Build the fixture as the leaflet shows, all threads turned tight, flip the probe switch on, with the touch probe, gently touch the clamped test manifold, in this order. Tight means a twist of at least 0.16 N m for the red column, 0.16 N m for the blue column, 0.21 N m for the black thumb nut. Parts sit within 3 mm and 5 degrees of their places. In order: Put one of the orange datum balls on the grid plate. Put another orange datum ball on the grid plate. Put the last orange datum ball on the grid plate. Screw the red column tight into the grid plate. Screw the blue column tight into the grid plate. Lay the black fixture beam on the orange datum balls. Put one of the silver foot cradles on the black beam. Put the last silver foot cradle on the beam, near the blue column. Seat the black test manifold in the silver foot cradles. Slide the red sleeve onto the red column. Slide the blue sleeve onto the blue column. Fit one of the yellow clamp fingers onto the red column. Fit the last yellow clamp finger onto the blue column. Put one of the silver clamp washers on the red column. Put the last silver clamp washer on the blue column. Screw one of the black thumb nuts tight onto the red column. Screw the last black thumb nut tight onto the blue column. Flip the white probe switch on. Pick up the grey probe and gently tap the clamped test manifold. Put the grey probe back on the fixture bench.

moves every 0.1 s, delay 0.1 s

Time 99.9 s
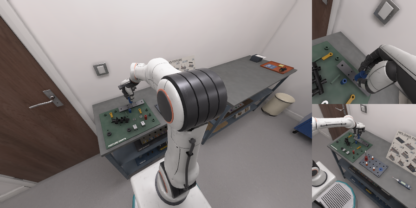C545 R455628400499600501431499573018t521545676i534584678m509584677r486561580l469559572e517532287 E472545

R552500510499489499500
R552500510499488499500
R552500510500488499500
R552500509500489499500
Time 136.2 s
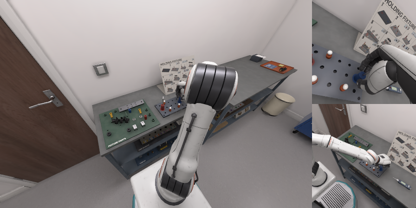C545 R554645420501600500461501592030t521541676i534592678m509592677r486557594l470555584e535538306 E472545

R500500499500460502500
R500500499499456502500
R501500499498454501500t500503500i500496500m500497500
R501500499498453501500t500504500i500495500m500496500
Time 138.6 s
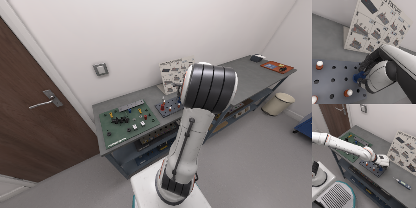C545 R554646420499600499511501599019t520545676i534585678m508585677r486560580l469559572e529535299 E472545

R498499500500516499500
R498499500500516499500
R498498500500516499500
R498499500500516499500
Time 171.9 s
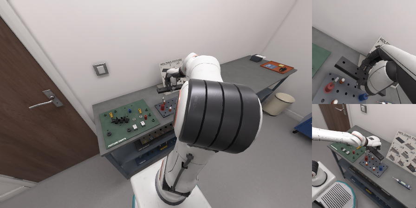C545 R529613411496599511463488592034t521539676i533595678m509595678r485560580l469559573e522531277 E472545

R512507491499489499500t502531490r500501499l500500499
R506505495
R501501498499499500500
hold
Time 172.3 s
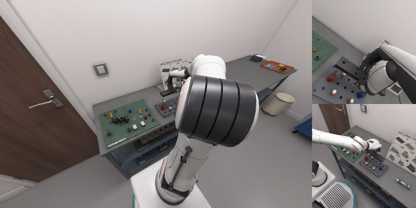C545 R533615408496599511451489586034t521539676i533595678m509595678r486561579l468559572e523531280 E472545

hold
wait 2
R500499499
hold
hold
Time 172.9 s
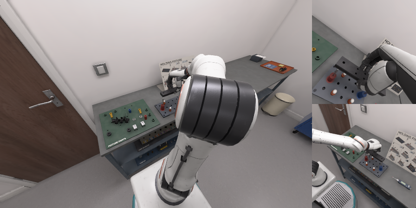C545 R533615408496599510451489586034t521539676i533595678m509595678r486561579l468559572e524531281 E472545

hold
R500503498500500499500
R500508498499500498500
R499508498
R499505499
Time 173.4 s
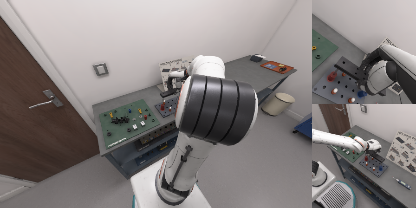C545 R533618408497600509451491587034t521539676i533595678m509595678r486561579l468559572e524531281 E472545

R500503499
R500503499
hold
hold
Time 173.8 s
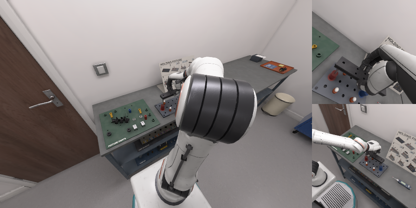C545 R533620408498600509451491587034t521539676i533595678m509595677r486561579l468559572e524532281 E472545

hold
R501505500500499501500
R501510501
R501513501499500502500
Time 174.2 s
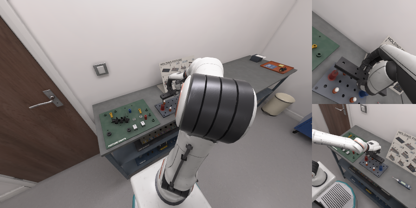C545 R533621408497600509450490586034t522539676i533595678m509594677r486561579l468559572e524532282 E472545

R501516501
R501517501t503532490
hold
hold
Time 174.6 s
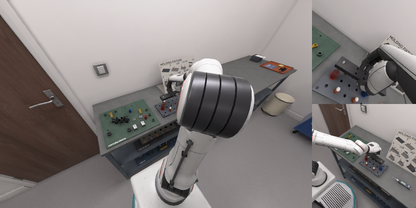C545 R533626408496600508450491586034t521539676i533594678m509594678r486561579l468559572e525532285 E472545

hold
R501506500500500500500
R501518500499500500500
R501524500
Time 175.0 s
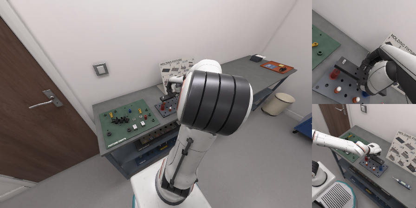C545 R533628408495600508450491586034t522539676i533594678m509594678r486561579l468559572e525532286 E472545

R500523500499500500500
R500519499
R500515500500500500500
R500507499500500500500
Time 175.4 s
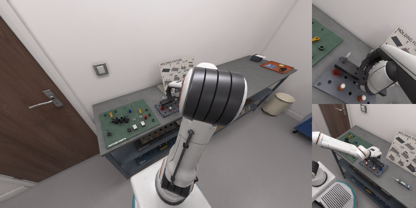C545 R533638408495600506450492586034t522539676i533594678m509594678r486561579l468559572e527533290 E472545

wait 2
R500500499500500500500t502524493i499489497m500488496
Rt501508498i500496499m500496499
Rt500499500i500501500m500501500
R500498499t500499500i500501500m500501500
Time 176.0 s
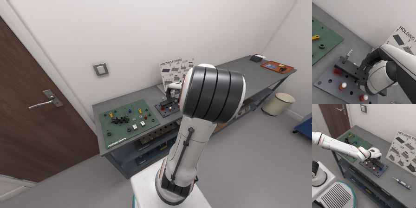C545 R533641408495600506450492586035t522538676i534595678m509595678r486561579l468559572e527533292 E472545

R500489500t500498500i500502500m500502500
R497478501t500501500i499500500m500500499
R486473505t500499500i500501500m500501500
R475476511t500498500r500498503l501498503
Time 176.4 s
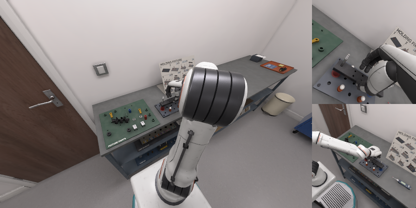C545 R532634409495600506450492586038t522537676i533597678m509596677r486561579l468559572e527533290 E472545

R463486517r500498505l501498505
R455495522499500499500m500501500r500496507l501497508
R451500523r500498509l501498507
R451500522r500500506l501500505
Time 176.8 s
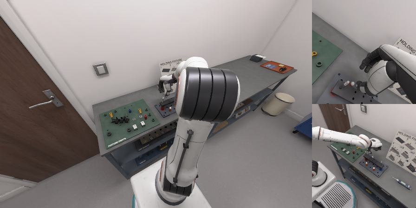C545 R515629417496600504450495587042t522535676i533598678m509598678r486557585l469556578e525533291 E472545

R451500521501500500500r500500506l501500502
R450499520r500500503l501500503
R448499515500500500500r500500503
R447499507
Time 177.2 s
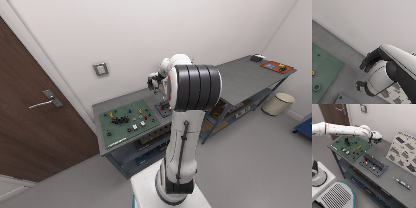C545 R490630426497600502450497587042t522535676i533598678m509598678r486557593l470556584e520535301 E472545

R448499495501500500500r500500501
R450499484501500500500
R455499472
R462499463500500500500
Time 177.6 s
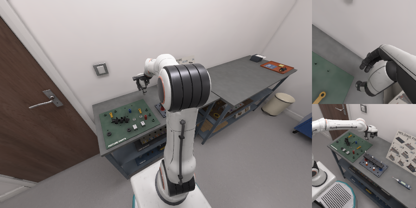C545 R471630423498600502450497587042t522535676i534598678m509598678r486557594l470556584e517535300 E472545

R468499456
R474499453499500500500
R479499450
R482499449499500499500
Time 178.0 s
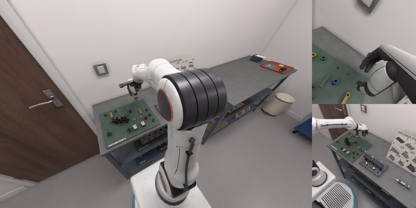C545 R458629403499600502451497587042t522535676i534598678m509598678r486557594l470556584e517532288 E472545

R483500449
R484500448
R484499448497499500500
R484499448
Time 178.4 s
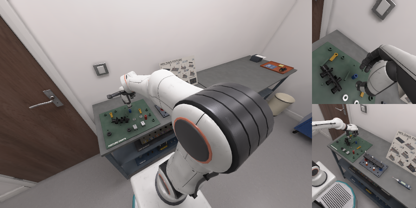C545 R449629378499600502451498587042t522535676i534598678m509598678r486557594l470556584e525531270 E472545

R484501449498500499500
R486503452498500499500
R490512466
R495520482
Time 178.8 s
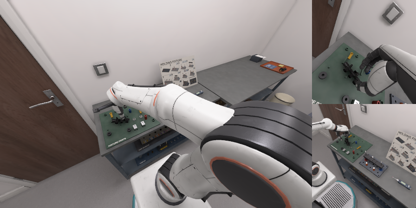C545 R443631359500600502451498587042t522535676i534598678m509598678r486557594l470556584e534533264 E472545

R498515493
R500505498
R500499500499500500500
hold
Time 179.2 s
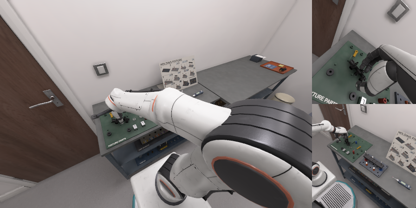C545 R442635357500600500451500587042t522535676i534598678m509598678r486557594l470556584e533533265 E472545

hold
R501500500
hold
R502500501
hold
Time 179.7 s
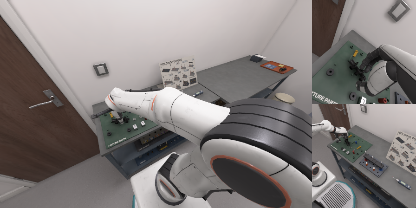C545 R442635357500600500451500587042t522535676i534598678m509598678r486557594l470556584e533532265 E472545

hold
hold
B497497500
B489487500
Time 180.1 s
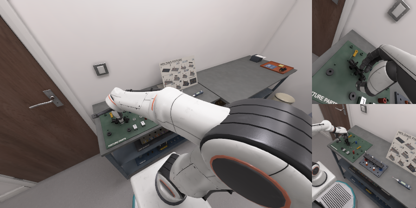C545 R443635357500600500451500587042t522535676i534598678m509598678r486557594l470556584e533532265 E472545

B479475500
B472467500
B471466500
B476472500
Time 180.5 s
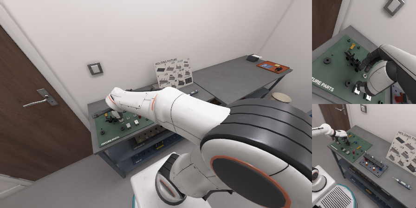C545 R443635357501600500451500587042t522535676i534598678m509598678r486557594l470556584e530532266 E472545

B485482500
hold
hold
hold
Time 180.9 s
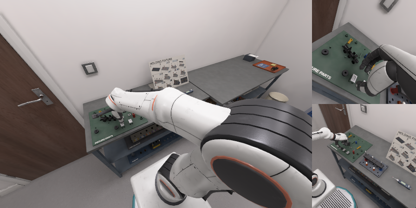C545 R442635357500600500451500587042t522535676i534598678m509598678r486557594l470556584e533533265 E472545

hold
hold
R500511500
R500523500
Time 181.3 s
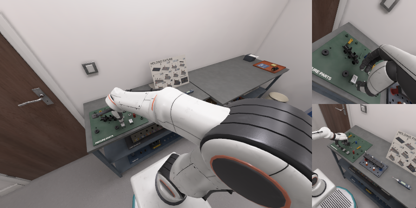C545 R442637357500600500451500587042t522535676i534598678m509598678r486557594l470556584e532532266 E472545

R500529501
R500528501
R500525500
R501520499
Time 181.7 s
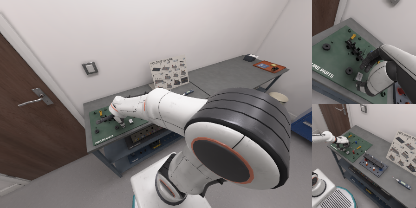C545 R442650357501600500451501587042t522535676i534598678m509598678r486557594l470556584e527531271 E472545

R501511499
hold
hold
Rt500502500i500498500m500497500
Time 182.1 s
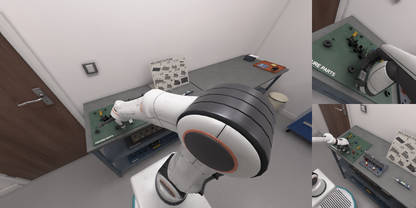C545 R442653357500600500451500587042t522535676i534598678m509598678r486557594l470556584e525531272 E472545

Rt500504500i500496500m500495500
Rt500504500i500496500
Rt500504500i500496500m500495500
Rt500503500i500496500m500495500
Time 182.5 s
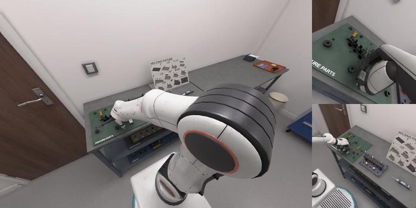C545 R442652357500600500451500587033t522539676i534593678m509593678r486557594l470556584e525531272 E472545

Rt499503500i500496500m500495500
Rt499499500i500495500m500499500
Rt499500500i500499500m500499500
Rt500505499i500499499m500498499r500500499
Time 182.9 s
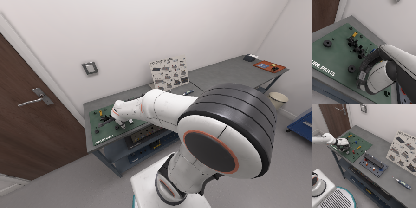C545 R442652357500600500451500587030t521539677i534590678m509590678r486557594l470556584e525531272 E472545

Rt501511498i499498499m500496498r500500496l500500496
Rt502513497i499496499m500495498l501500496
Rt501511497r500500496l501501496
Ri500494499m500494498r500500496l501501496
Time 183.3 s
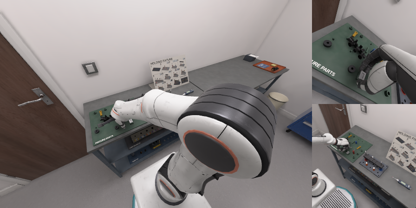C545 R442652357500600500451500587028t522541676i533591678m509590678r486557590l470556581e525531272 E472545

Rr500500496
Rr500501496l500501497
R501498500r500501496l500501497
R501489500
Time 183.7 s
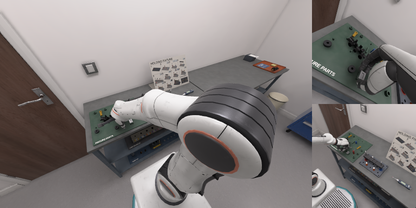C545 R442652357500600500451500587027t522541676i534590678m509589678r486558585l470558576e526531272 E472545

R501481503r500501496l500501497
R500480515
R498483529
R498489542t501511498r499502498l500501499
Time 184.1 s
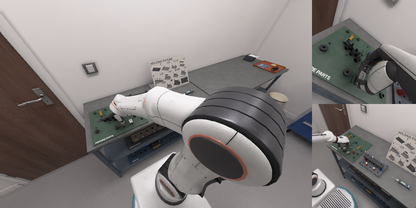C545 R442644364500600500451500587027t522541676i534590678m509589678r486558581l469559573e525531272 E472545

R498494549500500501500
R498496551
R499495552
R499495552501500500500
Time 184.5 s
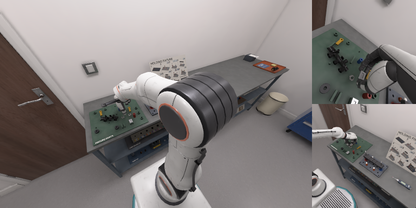C545 R441643382500600499451501587027t522541676i534590678m509589678r486560580l469560573e518532281 E472545

R499495552
R499496552
R499496551502500501500
R499495552
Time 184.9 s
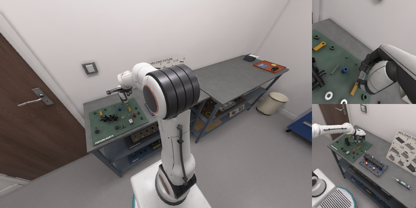C545 R440641405500600498450502587027t522541676i534590678m509589678r486560580l469560573e509535296 E472545

R500495551
R503494551
R507493550502499501500
R514492548
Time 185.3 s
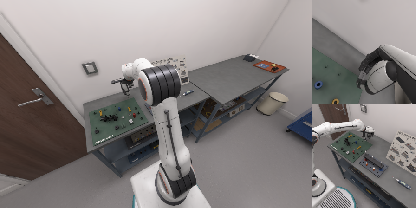C545 R440639428500600498449501586027t522541676i534590678m509589678r486560580l469560573e504541312 E472545

R522492544501500501500
R533491531501500501500
R543490514
R548489495
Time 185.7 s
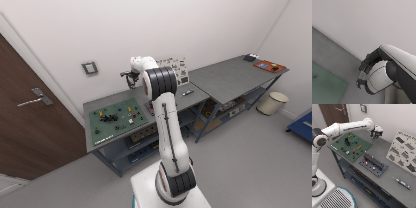C545 R454635444499600499448501586027t522541676i534590678m509589678r486560580l469560573e507547323 E472545

R547491481501499500500
R544493473
R542494469
R541495467
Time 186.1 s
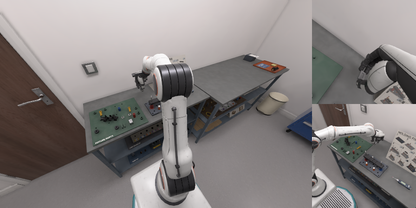C545 R471632436499600500447499585027t522541676i534590678m509589678r486560580l469560573e513541315 E472545

R541495467
R541495467498499500500
R540495467
R540495467
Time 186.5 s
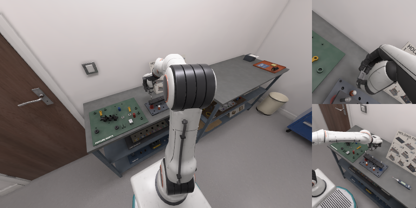C545 R491630420498600501447498585027t522541676i534590678m509589678r486560580l469560573e521534297 E472545

R537496469
R528503476
R517510485
R508509493
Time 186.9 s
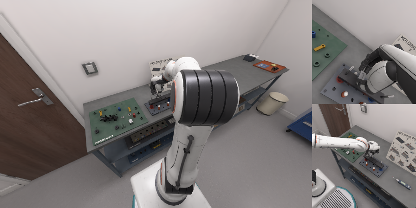C545 R503630411498600501447498585027t522541676i534590678m509589678r486560580l469560573e522532289 E472545

hold
hold
Rt502511498i498494498m499495499r500502499
hold
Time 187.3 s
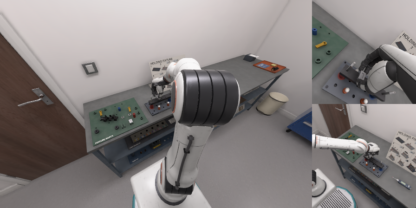C545 R504632410498600499447500585027t522541676i534590678m509589678r486560580l469560573e522532288 E472545

hold
Rt501509498i500495499m500496499
R499499499t501508498i500496499m500498499
hold
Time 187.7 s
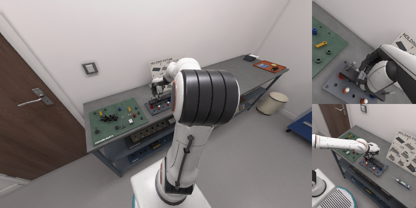C545 R504632410499600499447500585028t523541677i534590678m509589678r486561579l469560572e522532288 E472545

R500499499m500497499
R500499499500499500500
hold
R501501500
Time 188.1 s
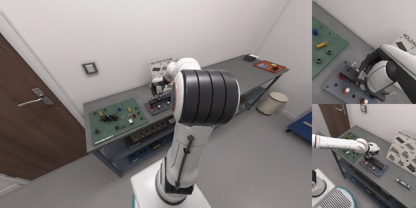C545 R504632410499600499446500584028t523541677i534590678m509589678r486561579l469560572e522532288 E472545

R502504500500498498500
R502506500
R501506500500499499500
hold
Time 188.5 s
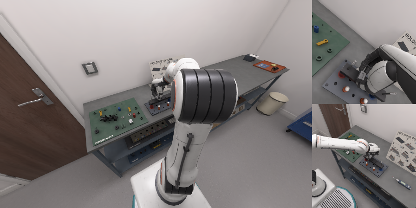C545 R505634410501600499444501583028t523541677i534590678m509589678r486561579l469560572e523533290 E472545

R500501499t500507498
hold
hold
hold
R500501499
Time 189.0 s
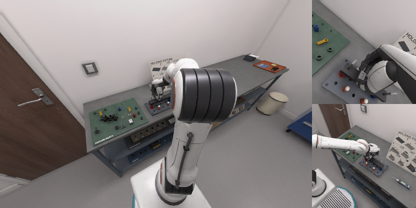C545 R504635410501600499444501583028t523541676i534590678m509589678r486561579l469560572e523533290 E472545

R500503499
hold
hold
R501500499
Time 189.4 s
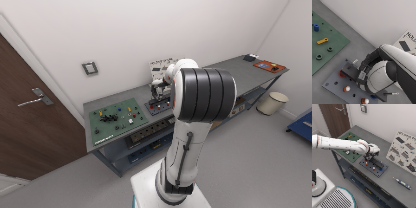C545 R504636410501600499444501583028t523541676i534590678m509589678r486561579l469560572e523533290 E472545

hold
Rt499505499i499497499m500497499
Rt500502500i500499500m500499500
Rt500499500i500501500m500501500
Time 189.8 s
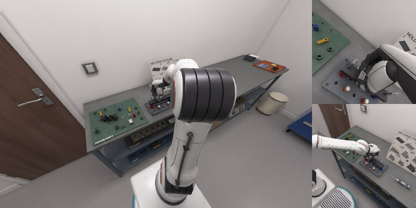C545 R505636410501600499444501583028t522540677i533591678m509589679r486561579l469560572e523533290 E472545

Rt500499500i500501500
R500497500t500498500i500502500m500502500
R499488500t500497500i500502500m500503500
R495479503t500494500i500506500m500507500r500499502l500499502
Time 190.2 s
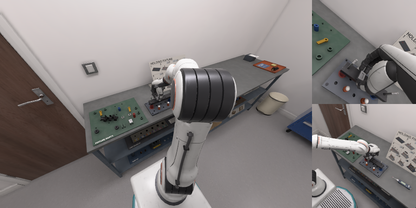C545 R504635410501600499444501583032t522539677i534592678m509591679r486561579l469560572e523533290 E472545

R481481513t500496500m500507500l500500504
R467489523500501500500t499498500m500505499r500497508l500498505
R460496528r500498505l501497508
R458498529501501500500r500498509
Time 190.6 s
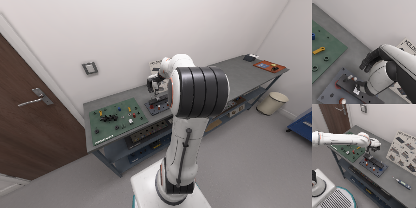C545 R494628417501600498445502584043t522534677i534598678m509598678r486559585l468558577e521533293 E472545

R456499529r500499507l501500504
R455499526501501501500r500499506l501500502
R452499517501502501500l501500502
R451500503502502501500
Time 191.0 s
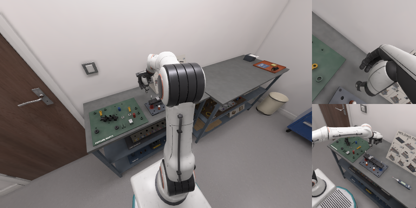C545 R472628429501600497447503585043t521534677i534598678m509599678r486557593l470556583e515538307 E472545

R459499481r500500501l500499501
R469498462502501501500l500499501
R481498451
R489499447501501501500
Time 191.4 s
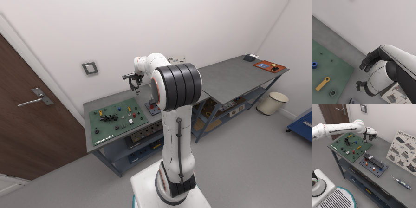C545 R458628416501600500448500586043t521534677i534598678m509599678r486557594l469555585e514535297 E472545

R494500447
R497500446499501500500
R498500446
R499499447
